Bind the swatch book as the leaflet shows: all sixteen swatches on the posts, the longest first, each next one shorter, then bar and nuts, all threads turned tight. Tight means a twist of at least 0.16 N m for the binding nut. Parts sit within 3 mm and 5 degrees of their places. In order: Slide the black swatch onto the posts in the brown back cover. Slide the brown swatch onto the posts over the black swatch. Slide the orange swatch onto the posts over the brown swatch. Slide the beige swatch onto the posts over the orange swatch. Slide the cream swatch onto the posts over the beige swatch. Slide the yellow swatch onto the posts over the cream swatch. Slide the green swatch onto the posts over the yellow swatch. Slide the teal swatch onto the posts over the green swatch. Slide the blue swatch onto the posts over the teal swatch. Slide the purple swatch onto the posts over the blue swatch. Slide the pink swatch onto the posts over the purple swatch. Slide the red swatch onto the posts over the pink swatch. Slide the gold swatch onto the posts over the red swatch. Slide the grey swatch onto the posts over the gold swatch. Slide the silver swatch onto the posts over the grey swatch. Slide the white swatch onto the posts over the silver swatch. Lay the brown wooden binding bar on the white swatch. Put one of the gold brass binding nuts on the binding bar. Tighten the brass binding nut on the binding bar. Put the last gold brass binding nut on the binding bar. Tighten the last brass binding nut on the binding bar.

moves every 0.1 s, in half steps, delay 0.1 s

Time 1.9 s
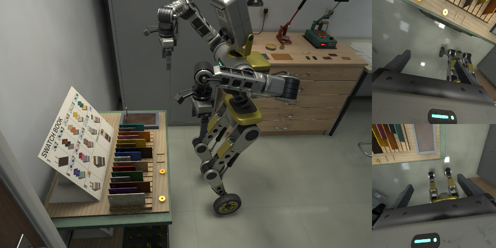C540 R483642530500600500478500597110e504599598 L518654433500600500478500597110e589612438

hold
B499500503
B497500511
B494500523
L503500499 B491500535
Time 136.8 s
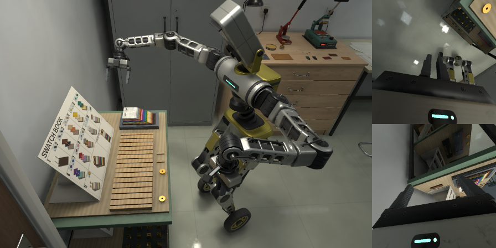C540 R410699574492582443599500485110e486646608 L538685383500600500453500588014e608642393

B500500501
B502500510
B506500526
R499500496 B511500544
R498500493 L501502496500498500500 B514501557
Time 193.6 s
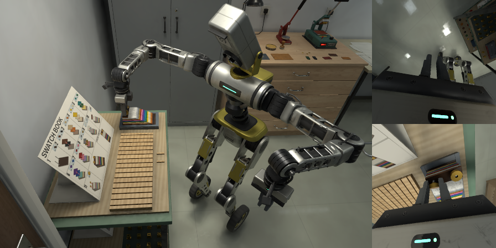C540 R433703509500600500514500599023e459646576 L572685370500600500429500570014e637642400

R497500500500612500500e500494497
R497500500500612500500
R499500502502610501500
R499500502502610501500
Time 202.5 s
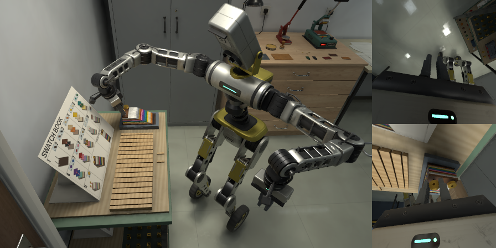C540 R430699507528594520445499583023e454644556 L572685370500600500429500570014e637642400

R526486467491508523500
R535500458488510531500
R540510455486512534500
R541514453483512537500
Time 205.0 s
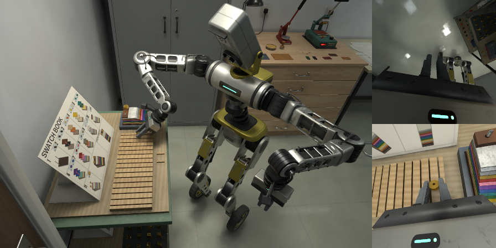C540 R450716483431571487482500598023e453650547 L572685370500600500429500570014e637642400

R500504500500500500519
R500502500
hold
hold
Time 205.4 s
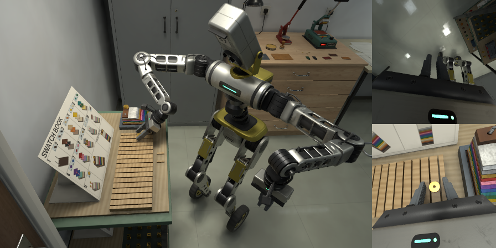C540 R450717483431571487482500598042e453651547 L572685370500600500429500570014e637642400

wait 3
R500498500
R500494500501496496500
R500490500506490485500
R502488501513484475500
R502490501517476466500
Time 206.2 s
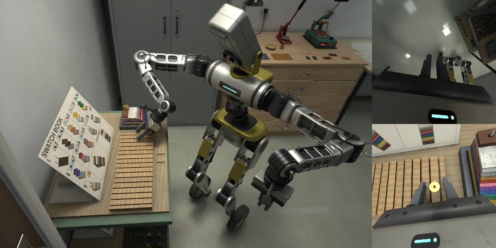C540 R450716483435574486478499598042e453649549 L572685370500600500429500570014e637642400

R504494501519472460500
R506498502521468454500
R506502502522468452500e504482515
R504502501521468454500
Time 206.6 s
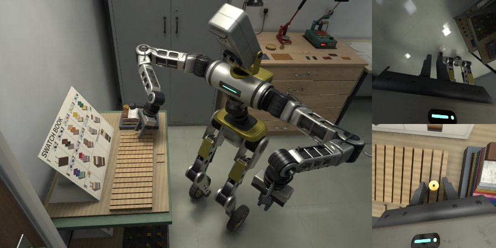C540 R451714483462592488458494591042e454645557 L572685370500600500429500570014e637642400

R504500501520470458500
R506500502516476464500
R507500500511480474500
R504500501506488485500
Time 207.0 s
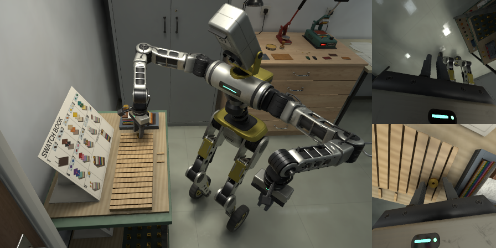C540 R452714484493600497439499579042e454643556 L572685370500600500429500570014e637642400

hold
hold
hold
R500504500502500501500
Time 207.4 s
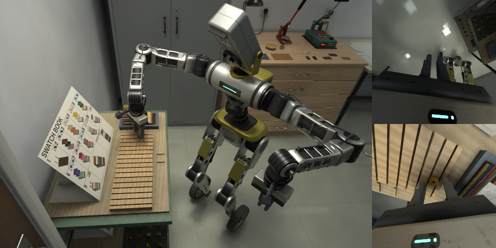C540 R453714484500600499435501576042e454644555 L572685370500600500429500570014e637642400

R500508500
R500510500
R502510501
R502512501
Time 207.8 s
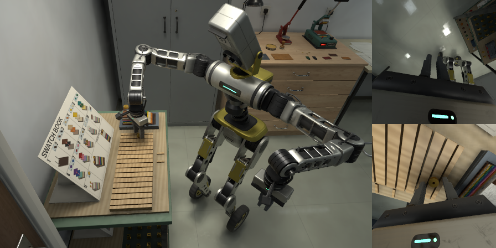C540 R453716484500600500435500576042e453644554 L572685370500600500429500570014e637642400

R500512500
R500510500
R500506500
hold
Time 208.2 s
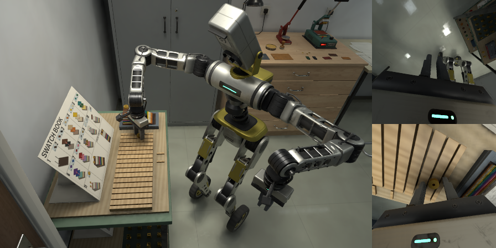C540 R453718484500600500435500576042e453645554 L572685370500600500429500570014e637642400

hold
R500500500500500500475
hold
hold
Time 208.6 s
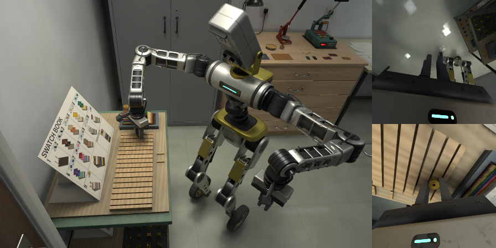C540 R453718484500600500435500576025e453645554 L572685370500600500429500570014e637642400

hold
R500498500
R500486500500500500490
R498468503
R483452517500498500500
R466444534500494500500
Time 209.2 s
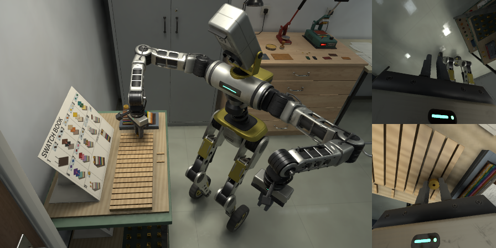C540 R453715484500600500435500576025e454644555 L572685370500600500429500570014e637642400

R449442550500490500500
R438446562500488500500
R433460565501486498500e515492550
R435476564503486500500
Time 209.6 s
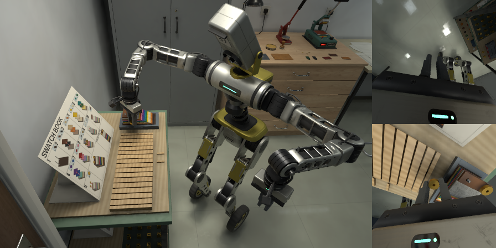C540 R442703494500600499430500571025e456642565 L572685370500600500429500570014e637642400

R444488554502490501500
R458494541502492501500
R477496525
hold
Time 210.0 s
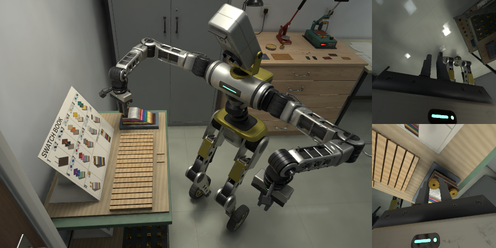C540 R430699506500600500424500565025e458643572 L572685370500600500429500570014e637642400

hold
hold
R504500501
R508500506
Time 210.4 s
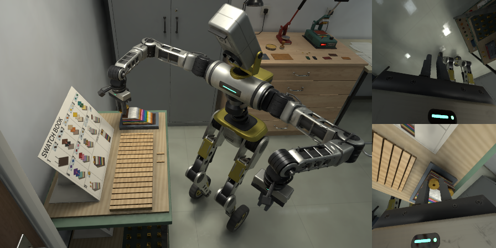C540 R430699507500600501424500565025e458643573 L572685370500600500429500570014e637642400

R511500508
R513502509
R510506507
R505508503
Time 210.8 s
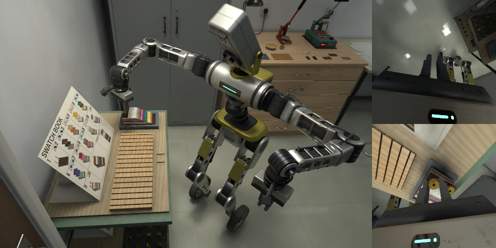C540 R432699509500600501424500565025e459643575 L572685370500600500429500570014e637642400

R503510502
R502510501
R500510500
R500508500
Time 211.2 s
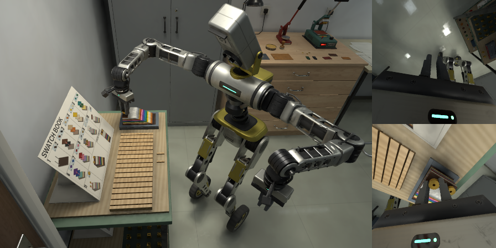C540 R433701509500600501424500565025e459644575 L572685370500600500429500570014e637642400

R500508500
R500506500
hold
hold
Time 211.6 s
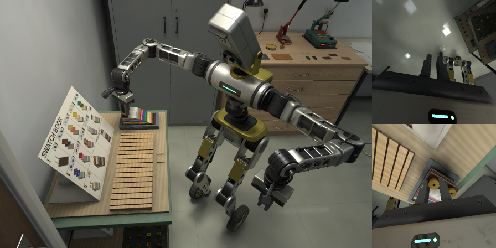C540 R432703509500600500424500565024e459644575 L572685370500600500429500570014e637642400

R502500501500532500500
R500500500500568500500
R500500500500596500500
R500500500500612500500e500494497
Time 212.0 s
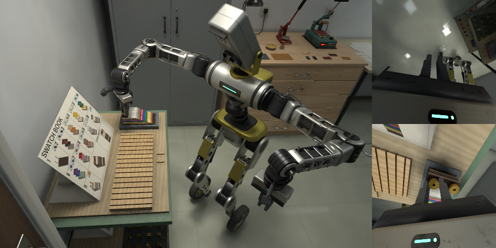C540 R432703509500600500449500586024e459645575 L572685370500600500429500570014e637642400

R500500500500618500500
R500502500500620500500
R500502500500620500500
R500502500500620500500
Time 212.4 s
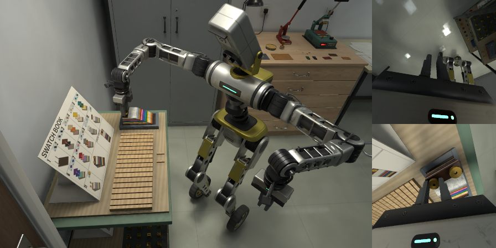C540 R432703509500600500534500594024e459644575 L572685370500600500429500570014e637642400

R500502500500618500500e500494497
R500502500500618500500
R498502499500620500500
R498502499500620500500
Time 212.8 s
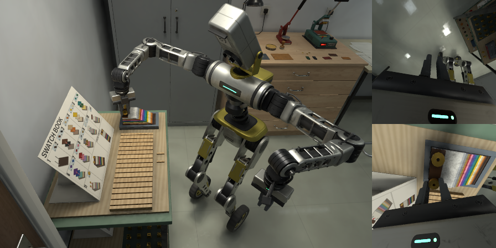C540 R432703509500600500594500533024e460644575 L572685370500600500429500570014e637642400

R498502499500620500500
R498502499500620500500e502496504
R497502500500620500500
R499502502500620500500
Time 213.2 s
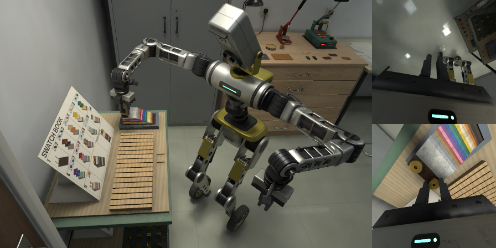C540 R432703509500600500585500447024e460644576 L573685370500600500429500570014e637642400

R499502502500620500500
R499502502500620500500e502492501
R499502502500620500500
R499502502500620500500
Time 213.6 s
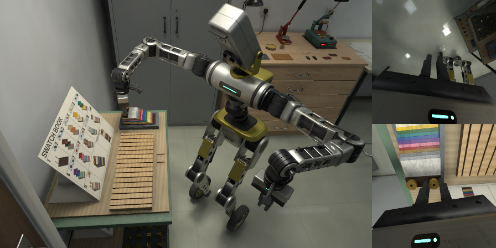C540 R432703509500600500512500401024e460643576 L573685370500600500429500570014e637642400

R499502502500620500500
R499502502500620500500
R499502502500620500500
R499502502500618500500e500494497
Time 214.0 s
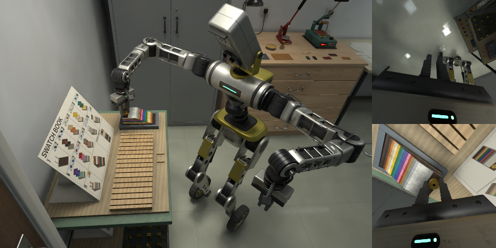C540 R432703509500600500430500428024e460643576 L573685370500600500429500570014e637642400

R500502503500604500500
R502502501500582500500
R502502501500548500500
R500502500502512501511
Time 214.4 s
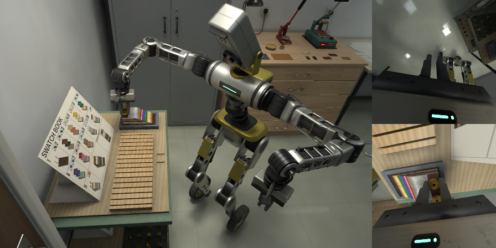C540 R432703509500600500401500489024e460643576 L572685370500600500429500570014e637642400

R499502502502470501500
R500500500500434500500
R501498498500406500500
R501498498500390500500
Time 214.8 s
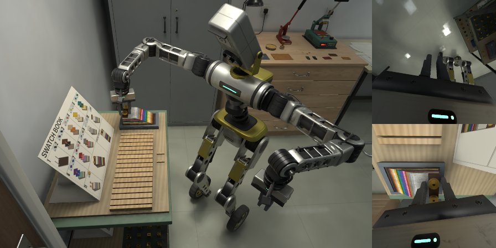C540 R432703509499600500408500460035e460643576 L572685370500600500429500570014e637642400

R500500500500382500500e500496497
R500500500500380500500
R500498500500380500500
R500500500500380500500
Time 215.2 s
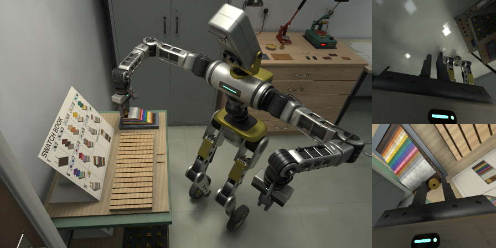C540 R432703509499600500472500404035e460643576 L572685370500600500429500570014e637642400

R500500500500380500500
R500500500500382500500e500496497
R500500500500382500500
R500498500500380500500
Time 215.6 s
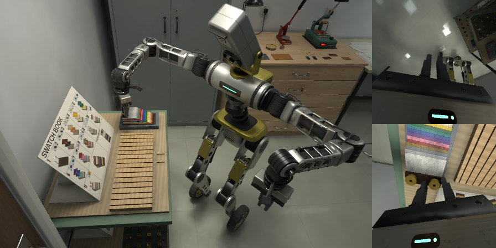C540 R432703509500600500557500418035e460644576 L572685370500600500429500570014e637642400

R500500500500380500500
R500500500500380500500
R500500500500380500500e500498500
R500500500500380500500
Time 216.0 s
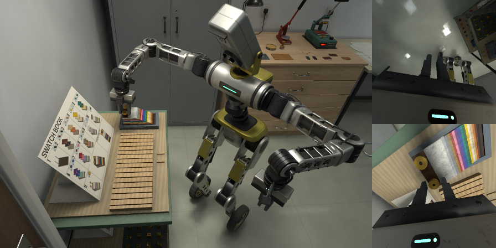C540 R432703509500600500600500493035e460644576 L572685370500600500429500570014e637642400

R500498500500382500500
R499500502500382500500
R500500500500380500500e500496497
R500500500500380500500
